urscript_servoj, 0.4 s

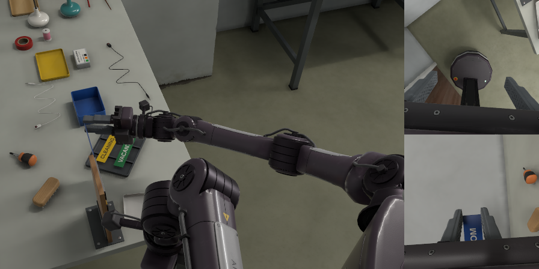R joints 45 33 -31 37 -10 26 130, 809 -392 215, 97 26 0, 0 -1 -100, 29. L joints 137 15 -109 96 -81 44 167, 443 31 417, 0 0 -100, 0 -100 0, 110. Torso joints 789. Camera 326 378 1233, 14 -63 -77, -96 -28 6
servoj([0.7915, 0.5784, -0.5474, 0.6543, -0.1717, 0.4586, 2.2699]) # right
rq_move(188) # right
servoj([2.3894, 0.2579, -1.9020, 1.6679, -1.4106, 0.7703, 2.9080]) # left
rq_move(0) # left
set_torso([0.789])

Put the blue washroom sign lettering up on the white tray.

servoj([0.8272, 0.6752, -0.6816, 0.6791, -0.2749, 0.4766, 2.1709]) # right
rq_move(201) # right
